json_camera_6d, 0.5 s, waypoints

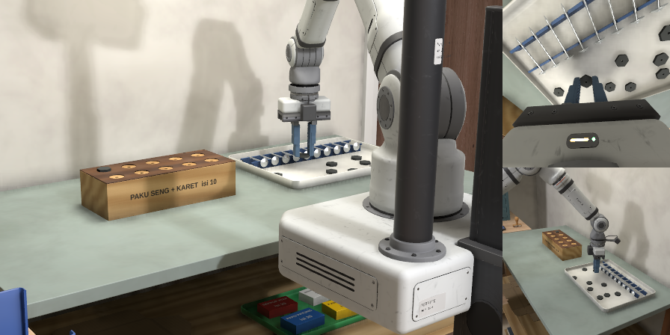R 119 -38 1901, 0 97 26, 98 -6 21, 22. Base. Camera 506, 0 -97 -26
{"arm": {"position": [0.119, -0.038, 1.901], "rotation": [-0.219, -0.252, 0.943, 0.976, -0.059, 0.211], "gripper": 0.022}, "base": [0.000, 0.000, 0.000]}

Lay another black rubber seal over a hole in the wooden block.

{"arm": {"position": [0.047, -0.091, 1.840], "rotation": [-0.320, -0.244, 0.915, 0.947, -0.087, 0.308], "gripper": 0.016}, "base": [0.000, 0.000, 0.000]}
